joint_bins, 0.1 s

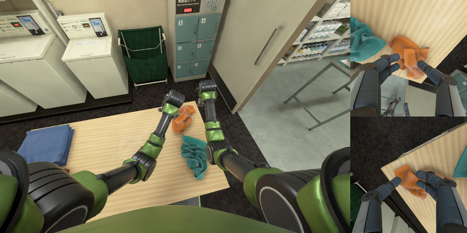R joints -5 25 88 -9 -71 -167, 684 -179 967, 3 1 -100, -99 14 -3, 31, tips 0 -25 145, 12 24 147, -12 24 147. L joints -28 19 100 -31 -92 -126, 573 18 982, 3 -10 -99, 85 53 -2, 36, tips 0 27 146, 12 -27 147, -12 -26 147. Torso joints 679. Base. Head 0 57. Camera 110 4 1671, 54 0 -84, 0 -100 0

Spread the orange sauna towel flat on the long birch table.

128 130 116 130 136 126 65 128 128 128 128 128 128 128 128 128 126 127 121 127 132 136 74 128 128 128 128 128 128 128 128 128 128 128 128 128 128 128
